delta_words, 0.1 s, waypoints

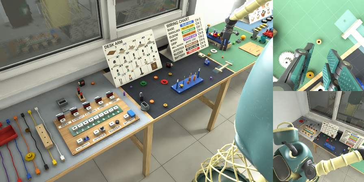R 696 920 1567, 0 100 -1, -40 -1 -92, 29. Base. Camera 1017, 0 66 75, 100 0 0

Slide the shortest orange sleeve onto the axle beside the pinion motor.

R right 3 down 35 away 3 cw 2 B500500500
